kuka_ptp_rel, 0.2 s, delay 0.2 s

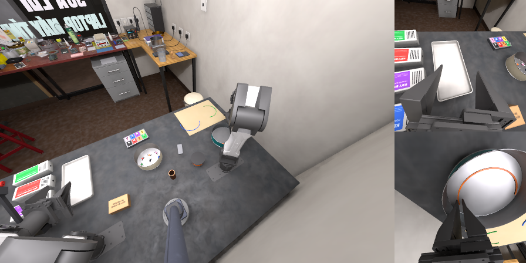R joints -45 -7 134 48 88 -23, 194 -451 21, 9 -5 -100, 37 93 -1, 9. L joints -53 -38 157 40 36 118, 292 341 121, 77 -31 -55, -36 -93 2, 75. Camera -96 -39 638, 52 -31 -79, -52 -86 0

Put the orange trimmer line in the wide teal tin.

R: PTP_REL {A1 -1.38, A2 -6.86, A3 -2.27, A4 3.34, A5 -2.29, A6 -0.67}
R: GRIP(30.1)
